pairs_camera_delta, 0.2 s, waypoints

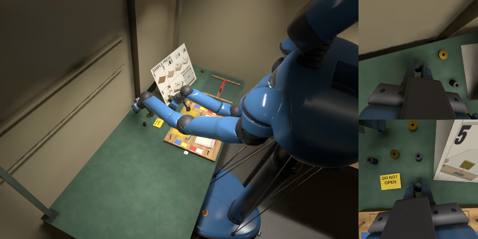R -75 -67 1420, -53 44 73, 31 -70 64, 20. L -276 -62 1394, -41 26 87, 74 -46 48, 20. Base. Camera 1069, 9 -65 -75

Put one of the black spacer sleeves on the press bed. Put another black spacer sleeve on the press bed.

R: position x=+18 y=-23 z=-21 rotation rx=-0.1 ry=+0.5 rz=+0.5 grip=-20 | L: position x=+16 y=-11 z=-31 rotation rx=+0.0 ry=-0.2 rz=-0.2 grip=-20 | base forward=+0 left=+0 turn_left=+0.0
